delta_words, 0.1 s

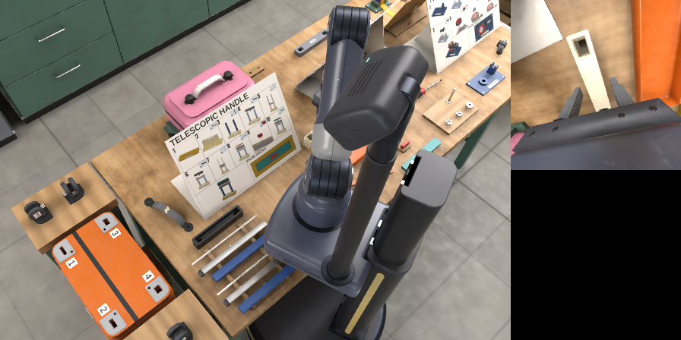R 239 1310 1049, 0 100 0, 68 0 -73, 54. Base. Camera 2189, 0 84 55, 100 0 0

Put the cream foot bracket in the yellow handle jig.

R down 13 tipaway 0 B500500500
